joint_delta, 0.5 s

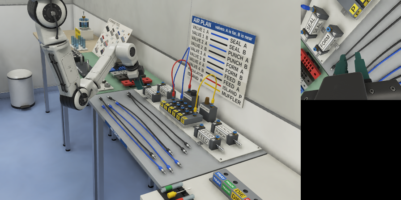R joints 20 9 -28 112 -3 -94 69, 829 -37 986, 45 -5 -89, -78 -50 -37, 20. Torso joints 606. Base. Camera -377 -982 1615, 73 53 -42, 61 -79 5

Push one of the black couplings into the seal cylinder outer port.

R476567512410701500779500 B500500500
